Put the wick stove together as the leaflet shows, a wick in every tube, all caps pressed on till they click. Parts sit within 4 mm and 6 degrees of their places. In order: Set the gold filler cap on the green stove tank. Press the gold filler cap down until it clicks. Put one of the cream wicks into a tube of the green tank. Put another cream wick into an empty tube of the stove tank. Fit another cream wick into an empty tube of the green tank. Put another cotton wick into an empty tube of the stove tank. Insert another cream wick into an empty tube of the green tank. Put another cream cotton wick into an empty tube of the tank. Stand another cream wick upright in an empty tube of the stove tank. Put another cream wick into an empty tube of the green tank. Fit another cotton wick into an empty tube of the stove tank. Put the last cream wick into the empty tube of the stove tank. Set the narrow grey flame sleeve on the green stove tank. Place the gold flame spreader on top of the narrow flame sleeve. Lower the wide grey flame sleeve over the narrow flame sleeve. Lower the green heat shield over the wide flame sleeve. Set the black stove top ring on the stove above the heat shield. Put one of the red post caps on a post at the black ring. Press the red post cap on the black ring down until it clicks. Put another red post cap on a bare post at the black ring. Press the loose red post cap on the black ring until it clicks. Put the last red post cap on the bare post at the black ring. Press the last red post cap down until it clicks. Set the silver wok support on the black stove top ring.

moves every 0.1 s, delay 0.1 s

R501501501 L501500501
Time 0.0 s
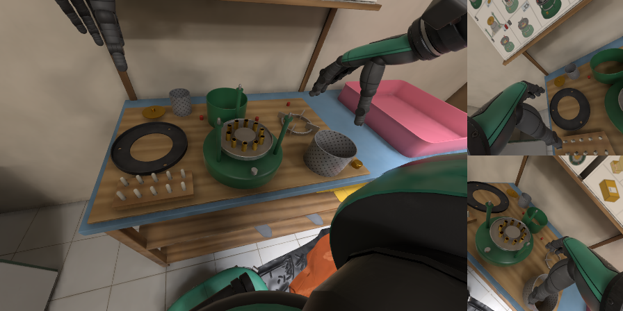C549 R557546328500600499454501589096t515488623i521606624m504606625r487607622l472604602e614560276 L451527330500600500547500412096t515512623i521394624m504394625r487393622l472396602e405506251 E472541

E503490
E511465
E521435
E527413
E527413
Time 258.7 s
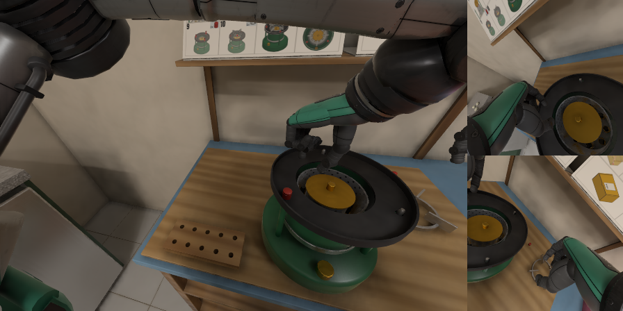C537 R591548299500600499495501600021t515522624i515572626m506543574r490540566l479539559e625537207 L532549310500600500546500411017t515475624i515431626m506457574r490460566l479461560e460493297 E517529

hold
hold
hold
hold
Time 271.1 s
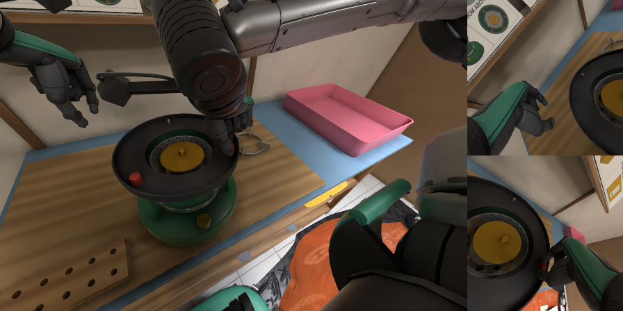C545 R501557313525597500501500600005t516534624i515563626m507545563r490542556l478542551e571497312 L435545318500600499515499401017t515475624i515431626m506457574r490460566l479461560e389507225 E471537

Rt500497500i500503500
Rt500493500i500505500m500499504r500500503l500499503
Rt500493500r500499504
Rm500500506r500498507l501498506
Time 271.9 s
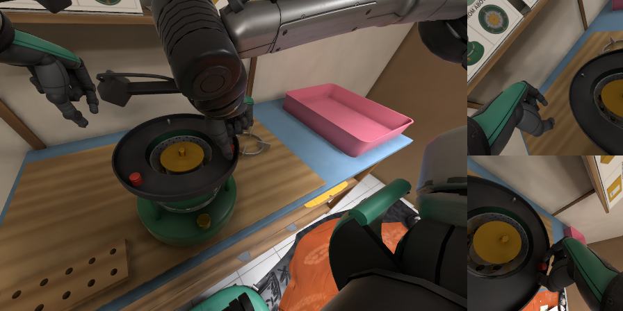C545 R501558313525597499501500600016t515525624i515569626m507544572r490541563l479540556e571497312 L435545318500600499515499401017t515475624i515431626m506457574r490460566l479461560e389507225 E471537

R501492502500503502500m500500502r500500502
R501489502500507503500r500500502l500500502
R501489502501511505500m500500501
R501491501501515507500
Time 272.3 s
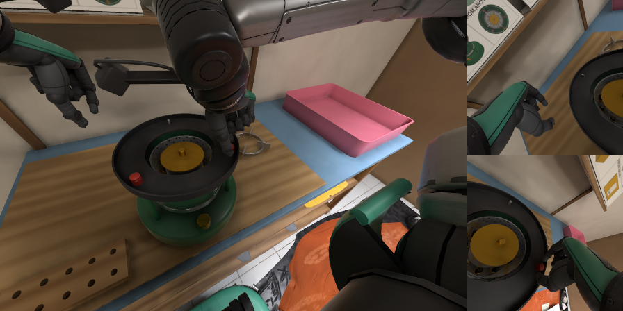C545 R501554314522597498508500600016t515525624i516569626m506543574r490541566l478539559e571496311 L435545318500600499515499401017t515475624i515431626m506457574r490460566l479461560e389507225 E471537

R500492499501517508500
R500495497501518508500l501500500
R499497495501517507500
R498500494501516507500
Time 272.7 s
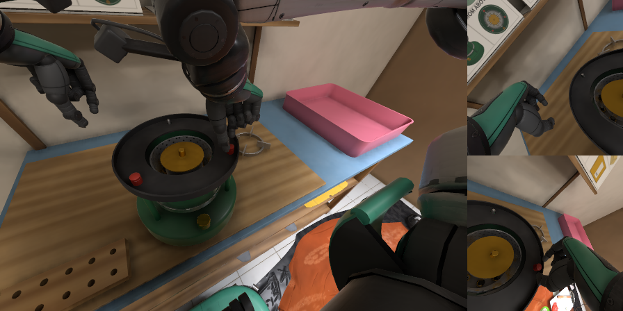C545 R500552312511599497531500595016t515525624i516569626m506543574r490541566l479539559e570495310 L435545318500600499515499401017t515475624i515431626m506457574r490460566l479461560e389507225 E471537

R497501494501516507500e493494498
R498502495500514506500e495493496
R498504496500510505500e496492495
R499507498500505503500e497494496
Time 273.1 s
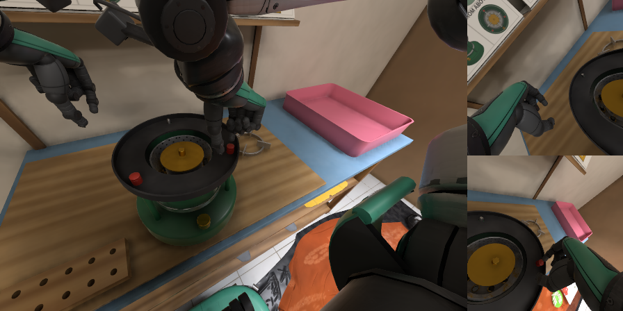C545 R499552310501600497549502587016t515525624i516569626m506543574r490541566l479539559e568492309 L435544317500600499515499401017t515475624i515431626m506457574r490460566l479461560e389507225 E471537

R500510500e498495497
R501512501e498497499
R501515500
R501517500i499501500
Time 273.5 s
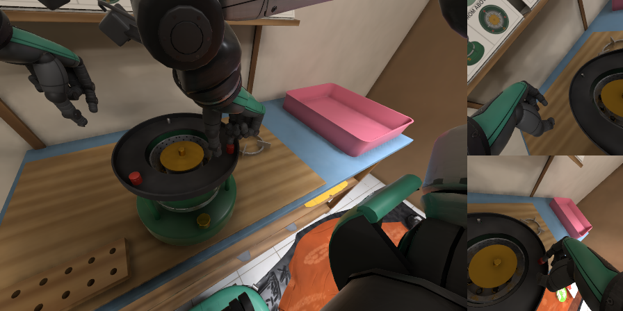C545 R498553310499600499552502585015t515525624i516568625m506543574r490541566l479539559e568491308 L435544318500600500515500401017t515475624i515431626m506457574r490460566l479461560e389507225 E471537

R502517500
hold
hold
Ri499503502
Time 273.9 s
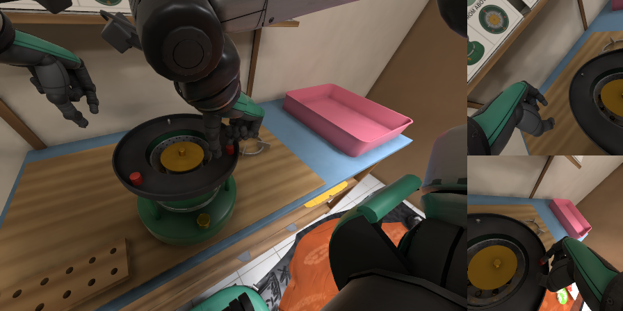C545 R499554310499600501552500585015t515525624i516566624m506543574r490541566l479539559e567491308 L435545318500600499515499401017t515475624i515431626m506457574r490460566l479461560e389507225 E471537

Ri499504503
hold
R501516499i499505503
R502518500i499505502
R503519500i499505502
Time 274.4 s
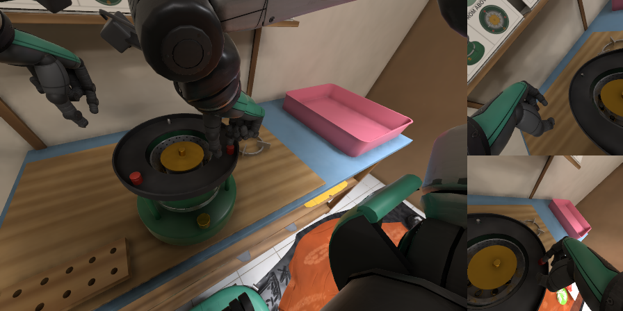C544 R499554310499600501552500585015t515525624i515567625m506543574r490541566l479539559e567491309 L435544318500600500515500401017t515475624i515431626m506457574r490460566l479461560e389507225 E471537

R504519500i499506502
R504519500
R505519500
Ri498508502
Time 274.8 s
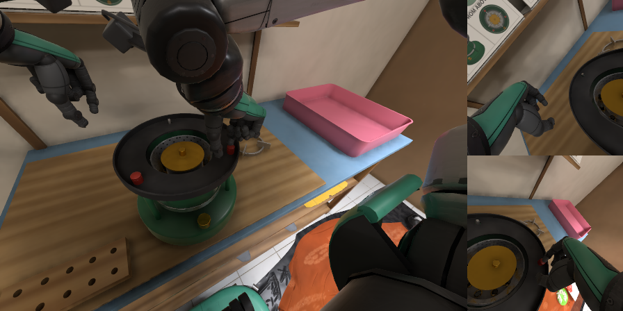C545 R499554310499600502552499586014t515525624i516566625m506543574r490541566l479539559e568491308 L435544318500600500515500401017t515475624i515431626m506457574r490460566l479461560e389507225 E471537

R504519499 L501500503500500500500
Ri497510502
hold
Ri497511502
Ri497512503
R503516500
R502509500
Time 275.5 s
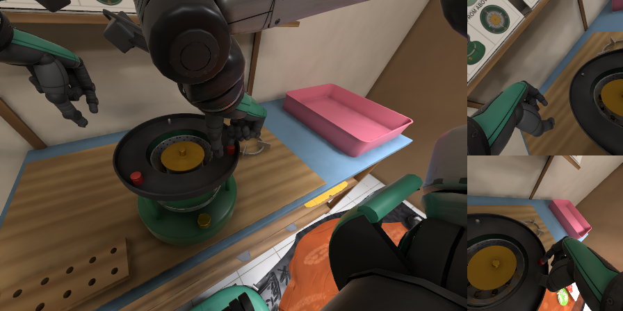C544 R499554310499600501552500586014t515525624i516566625m506543574r490541566l479539559e569491308 L435544317500600500515500401017t515475624i515431626m506457574r490460566l479461560e389507225 E471537

R501504501i497513502
R501498502i497512501
R501496503497498499500i497512500
R502496505498496498500i500501499
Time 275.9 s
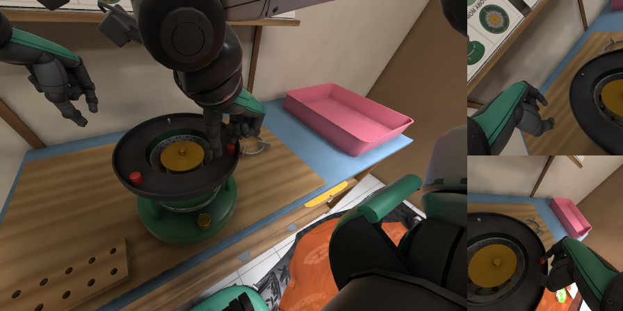C545 R499552309500600498551502586020t515525624i513578627m506543574r490541566l479539559e568491308 L435544317500600500515500401017t515475624i515431626m506457574r490460566l479461560e389507224 E471537

R502498506499492496500i502493498
R503499507499488494500i502491498 L500501501
R503500508499484493500i501494499
R503500509499483493500i500497500e505502499
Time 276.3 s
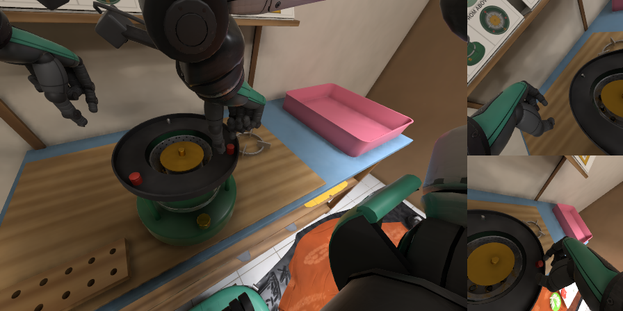C545 R500551312508600497537500593017t515525624i515570625m506543574r490541566l479539559e570492308 L435544317500600500515500401017t515475624i515431626m506457574r490460566l479461560e389507225 E471537

R503502508499483492500
R502505506499483492500
R501508503499484492500
R500509502499485493500
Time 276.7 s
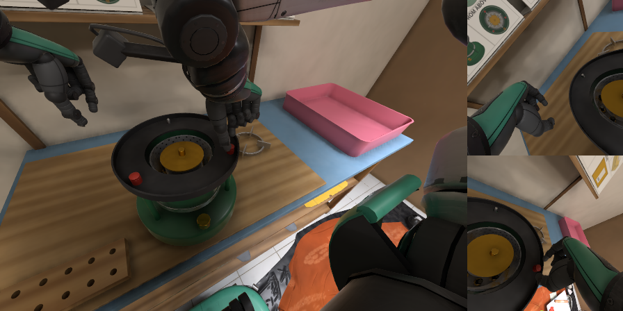C545 R501553314519598498515499599016t515525624i515569626m506543574r490541566l479539559e571493309 L435544317500600500515500401017t515475624i515431626m506457574r490460566l479461560e389507225 E471537

R500510501499488495500
R500511501499492497500
R501510501499496498500
R500506501
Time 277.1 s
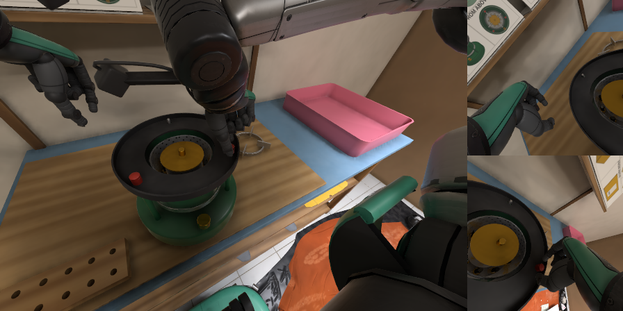C545 R501556314525597500503500600016t515525624i515569626m506543574r490541566l479539559e571495310 L435544317500600500515500401017t515475624i515431626m506457574r490460566l479461560e389507224 E471537

R500503501
hold
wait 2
Rt500504500i500495500
hold
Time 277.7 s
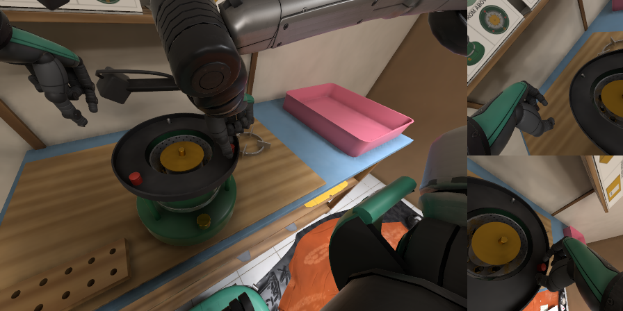C545 R501557314525597500502500600016t515525624i515569626m506543574r490541566l479539559e571495310 L435544317500600500515500401017t515475624i515431626m506457574r490460566l479461560e389507225 E471537

Ri500494500
Rt499504500i500494500
Rt500503500i501494500
Rt500503500i501494500
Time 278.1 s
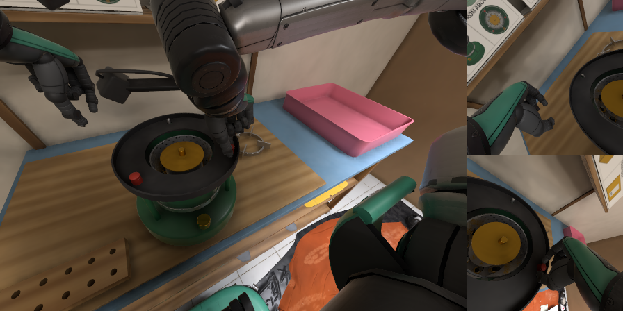C545 R501557314525597500502500600007t515530624i515562626m506543574r490541566l479539559e571495310 L435544317500600500515500401017t515475624i515431626m506457574r490460566l479461560e389507225 E471537

Rt500504500i500499499
Ri500499499
Rt500501500i500496499
Rt500504498i501491498m500500499r500500499l500500499
Rt501507498i502487497m500500497r500500497l500500497
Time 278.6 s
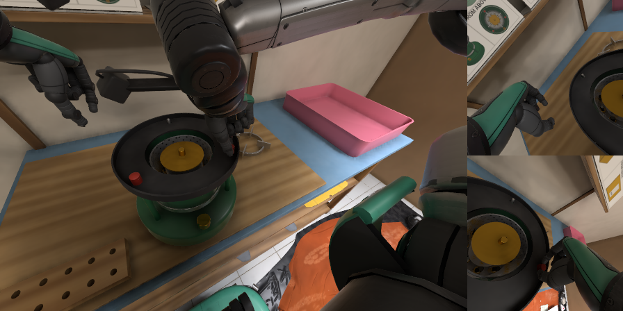C545 R501557314525597500502500600004t515533624i515560626m506544574r490541566l479539559e571495310 L435544317500600500515500401017t515475624i515431626m506457574r490460566l479461560e389507225 E471537

hold
Ri502489497m500500497r500500497
R501499500500499500500m500500497r500500497l501501498
Rm500500497l501501498
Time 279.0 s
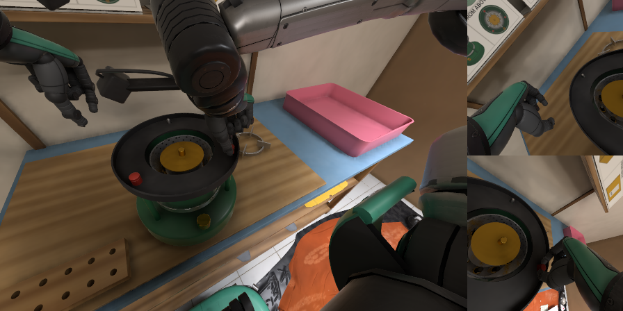C545 R501557314525597500502500600004t515533624i516559626m506544570r490540562l479540556e571495310 L435544317500600500515500401017t515475624i515431626m506457574r490460566l479461560e389507224 E471537

R501499501t500507498m500500497r500500497l501501498
R500499501m500500497r500500497l500500498
hold
Ri501490497m500500497r500501497l500500498
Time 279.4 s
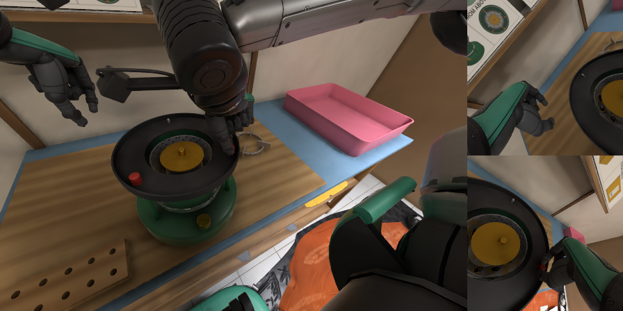C545 R501557314525597500502500600004t515532624i516559626m506544566r490541559l479540553e571495310 L435544317500600500515500401017t515475624i515431626m506457574r490460566l479461560e389507224 E471537

hold
Rm500500497l500501498
Rt500506498i501493497l500501499
Rt500502499i500497499m500500501l500500501
Rt500499500i500501500r500500501
Rt500499500i500501500
Rt500498500i500502500
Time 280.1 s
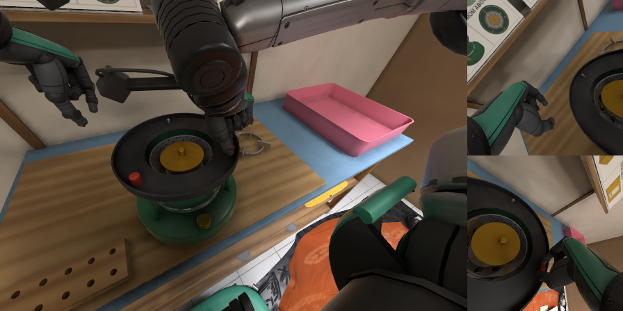C545 R501557314525597500501500600006t515531624i515560626m506544565r490541558l478541552e571495310 L435544317500600500515500401017t515475624i515431626m506457574r490460566l479461560e389507224 E471537

Rt500497500i500502500
Rt500494500i499507499m500500501r500499501l500499501
Rt500494500i499508499m500499503r500500502l500500502
Rt500497500m500498504r500500502l500500503
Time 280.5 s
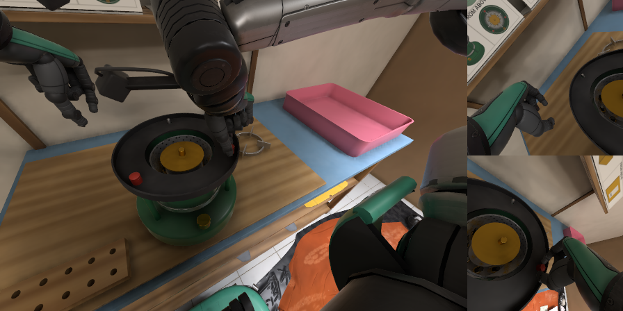C545 R501556314525597500502500600012t515527624i515565626m506544566r491541559l478540553e571495310 L435544317500600500515500401017t515475624i515431626m506457574r490460566l479461560e389507225 E471537

Rt500499500i500502500m500498504r499501504l500500503
R501499501m500499503r499500504l500500503
R501493501500499500500m500500502
R500484503500498501500m500500502r500500502l500500502
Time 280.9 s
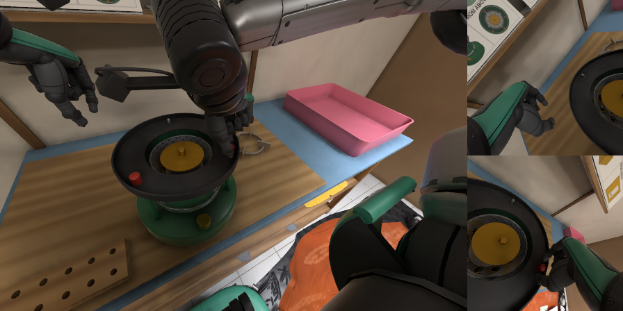C545 R501556314525597500501500600015t515525624i515569625m506542571r490541563l478540557e571495310 L435544317500600500515500401017t515475624i515431626m506457574r490460566l479461560e389507225 E471537

R498475512499494501500m500501502r500500502e511497493
R496469523499489501500
R493469537498485502500l501499501
R491474547498483503500m500501501r500499501
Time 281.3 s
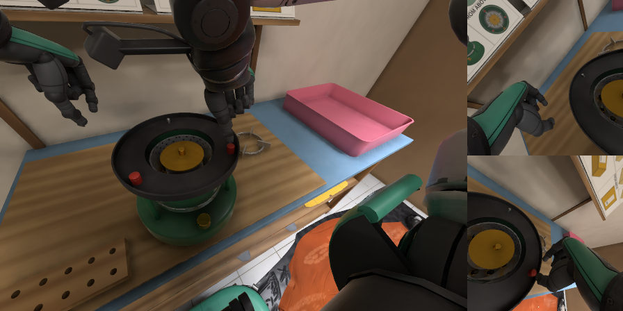C545 R500545319524597501491501600016t515525624i515569625m507542573r490541565l478540558e577495308 L435544317500600500515500401017t515475624i515431626m506457574r490460566l479461560e389507225 E471537

R490481552498481503500m500501501e511512503
R489487552498480503500m500501501
R487495550498480503500
R484503547498480504500
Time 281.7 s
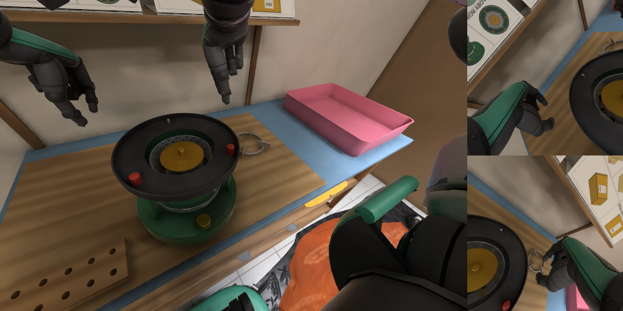C545 R495538339520598503466504594016t515525624i515569625m507543574r490540566l479539559e579501310 L435544317500600500515500401017t515475624i515431626m506457574r490460566l479461560e389507225 E471537

R482511544498480504500
R481516542499480504500e492512510
R481523538499480503500e491512510
R482527534498480504500e492514510
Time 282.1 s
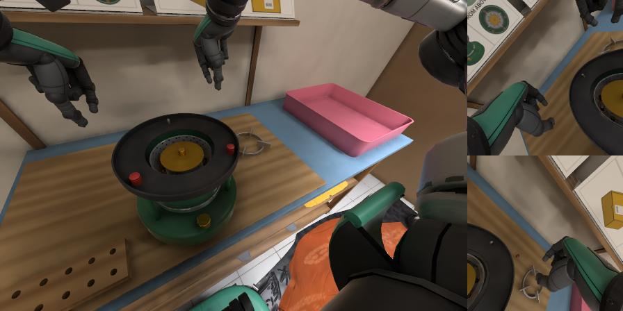C545 R487542356515599504441505581016t515525624i515569625m507543574r490540566l479539559e577506314 L435544317500600500515500401017t515475624i515431626m506457574r490460566l479461560e389507224 E471537

R484535527498480504500
R487540523498480504500
R491546517498480503500
R493549514498480503500
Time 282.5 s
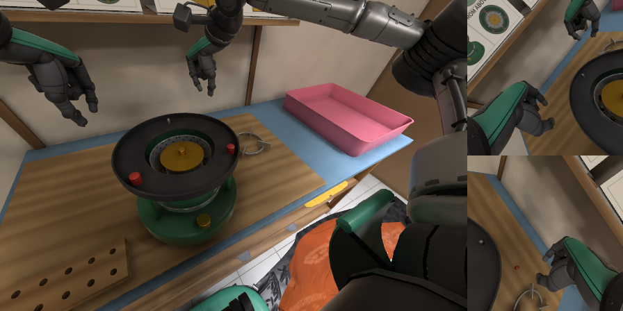C545 R481556366510599504421505561016t515525624i515569625m507543574r490540566l479539559e575514318 L435544317500600500515500401017t515475624i515431626m506457574r490460566l479461560e389507224 E471537

R494552510498480504500e498523507
R496553509497481504500
R498555507497481503500
R498558505498481503500
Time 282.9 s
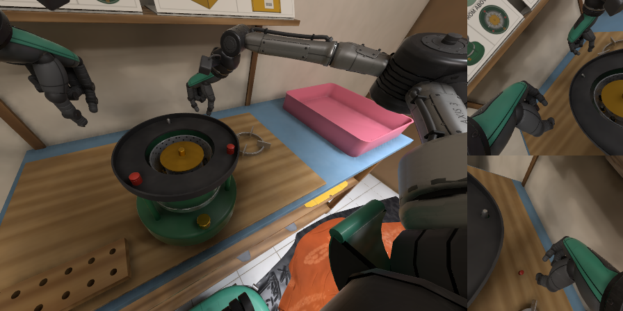C545 R479576370505600502408504538016t515525624i515569625m507543574r490540566l479539559e573524321 L435544317500600500515500401017t515475624i515431626m506457574r490460566l479461560e389507225 E471537

R499557504499482503500
R500553503499485503500e491526505
R500541502499491502500e492518503
R500528501499496501500e494511502
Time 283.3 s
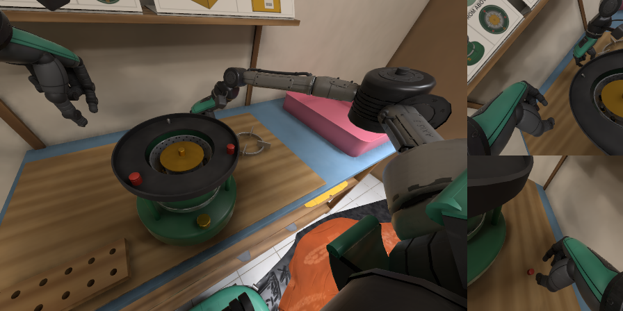C545 R478598370501600500401501515016t515525624i515569625m507543574r490540566l479539559e570534323 L435544317500600500515500401017t515475624i515431626m506457574r490460566l479461560e389507224 E471537

R500514501
R501507501
hold
hold
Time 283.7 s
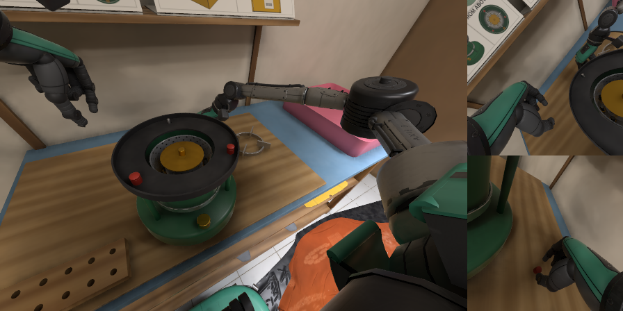C545 R478603370501600500401501514016t515525624i515569625m507543574r490540566l479539559e569536323 L435544317500600500515500401017t515475624i515431626m506457574r490460566l479461560e389507224 E471537

hold
R502507501t500502500i500497500
R503514501501499500500t500505500i500495500
R503514500i500495500
R502508501t500504500i500495500
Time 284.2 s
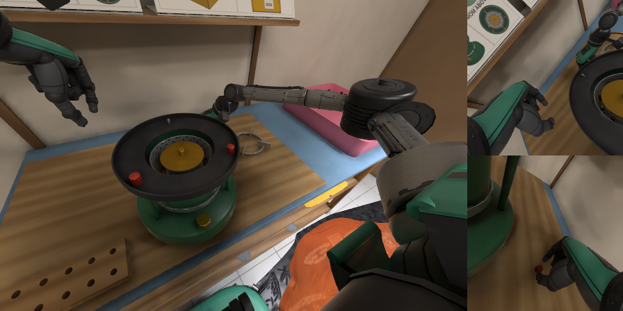C545 R479606370501600501401501513012t515528624i515566625m507543574r490540566l479539559e569537323 L435544317500600500515500401017t515475624i515431626m506457574r490460566l479461560e389507225 E471537

R501503501t500504500i501495500
Ri501495500
Rt500504500i501495500
Rt500501500i500498500
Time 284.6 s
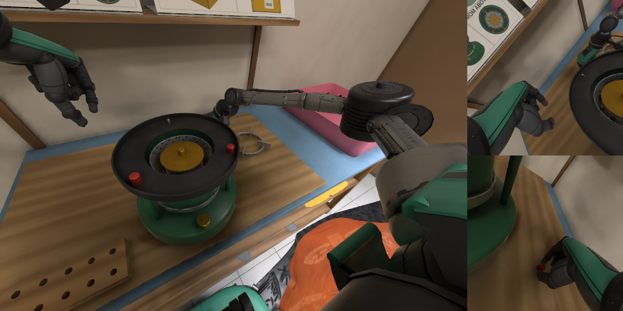C545 R479608370501600501401501513005t515532624i516561626m507543574r490540566l479539559e569538323 L435544317500600500515500401017t515475624i515431626m506457574r490460566l479461560e389507225 E471537

Rt500505498i500495498m500500499r500500499l500500499
Rt501508497i501492497m500500497r500500497l501500497
hold
Rt501509498i501492498m500500497r500500497
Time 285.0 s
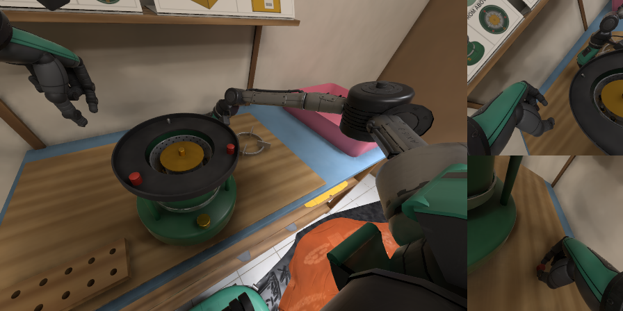C545 R479608370501600501401501513004t515532624i516559625m507544572r490540564l479539557e569538323 L435544317500600500515500401017t515475624i515431626m506457574r490460566l479461560e389507224 E471537

Rm500500497r500500497l501500498
R501499501m500500497l500500498
R503493505m500500497r500500497l500500498
R506484512500498500500m500500497r500501497l500500498
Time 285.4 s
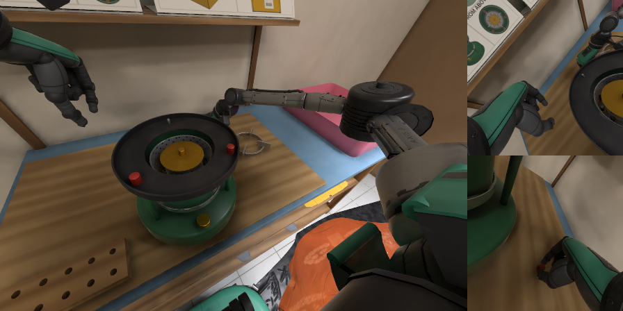C545 R479607370501600501401501513004t515533624i516559626m507544568r490540561l479539555e570537323 L435544317500600500515500401017t515475624i515431626m506457574r490460566l479461560e389507224 E471537

R511474522500496500500
R516468526499493500500m500500497r500501497l500501498
R516459513499491500500e500487500
R513452495500489500500e509482497
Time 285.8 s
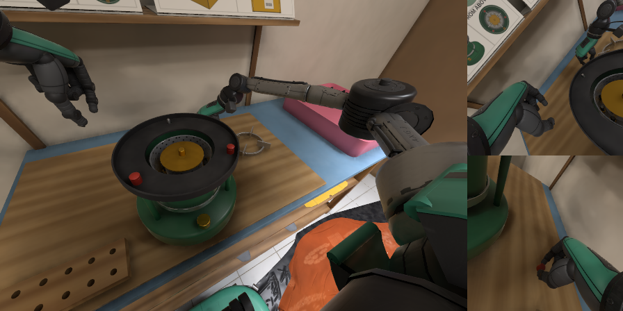C545 R484597378501600500400501506004t515533624i516559626m507544565r490541558l478540553e569535323 L435544317500600500515500401017t515475624i515431626m506457574r490460566l479461560e389507224 E471537

R508449479500488500500m500501498r500501499l500501499e514479495
R505451471500488500500
R502454467499487500500
R498454466499487500500r500502499l500501499
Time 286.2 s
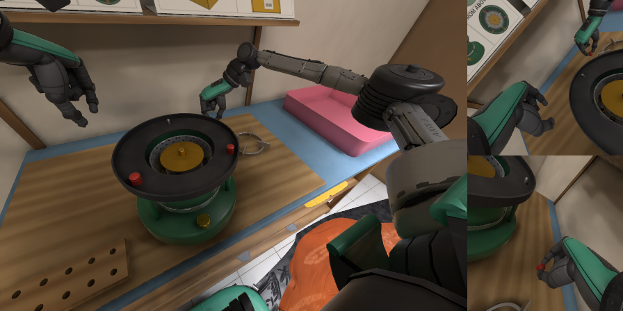C545 R486577370501600501400501490004t515533624i516559626m507545563r490542556l478541551e575528321 L435544317500600500515500401017t515475624i515431626m506457574r490460566l479461560e389507225 E471537

R492456465499486499500
R486457465500487499500
R479460465499487500500e487483502
R473463466499487500500e481482503
